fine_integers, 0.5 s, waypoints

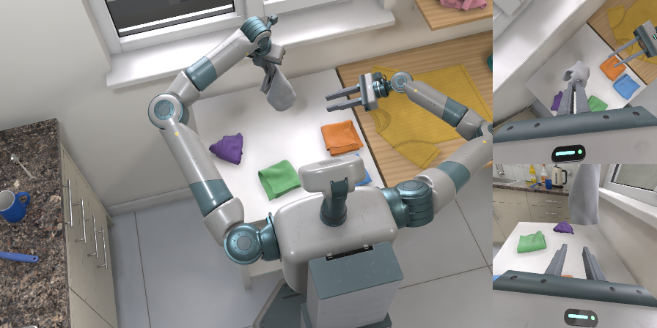R 615 -182 954, 21 90 -37, 97 -23 0, 40. L 655 21 1155, 25 -18 -95, -58 -82 0, 6. Base. Camera -530 254 2536, 52 -5 -85, -22 -97 -8
61515,-18180,95363,-16855,-13318,-11383,3960,65521,2050,115488,28714,-9127,4466,621,0,0,0

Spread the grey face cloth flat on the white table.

61609,-18142,95319,-16852,-13318,-11387,3961,66021,2114,116537,28657,-9071,4592,550,-2,3,2
